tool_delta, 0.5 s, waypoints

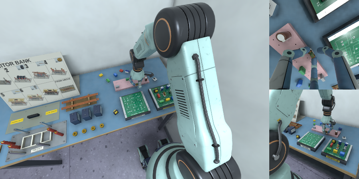R 21 645 455, 1 100 -7, -68 -4 -73, 25, tips 0 -22 147, 15 9 145, -19 11 147. Base. Camera 1489, 0 84 54, 100 0 0

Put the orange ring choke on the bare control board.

R502502484500500501485t500504499i500500500m503495499
